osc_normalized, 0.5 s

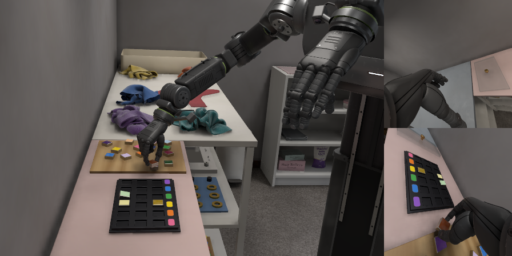R 320 -452 43, 0 0 -100, 100 9 0, 12, tips 13 21 105, 12 55 106, 6 37 55, -8 34 50, -17 33 45. L 465 122 360, 0 0 -100, -100 0 0, 81, tips 13 10 103, 18 -89 104, 3 -90 105, -11 -90 102, -24 -88 86. Base. Camera 967 425 519, -64 -70 -32, -75 66 5

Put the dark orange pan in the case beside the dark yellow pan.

[0.353, 0.547, -0.001, -0.002, -0.003, 0.566, 1.00, 0.000, 0.000, 0.000, 0.000, 0.000, 0.000, 0.000, 0.007, -0.009, 0.003, 0.005, -0.010, -0.002, 0.007, -0.009, 0.000, 0.000, 0.000, 0.000, 0.000, 0.000, -1.00, 0.000, 0.000, 0.000, 0.000, 0.000, 0.000, 0.000, 0.000, 0.000, 0.000, 0.000, 0.000, 0.000, 0.000, 0.000, 0.000, 0.000, 0.000]
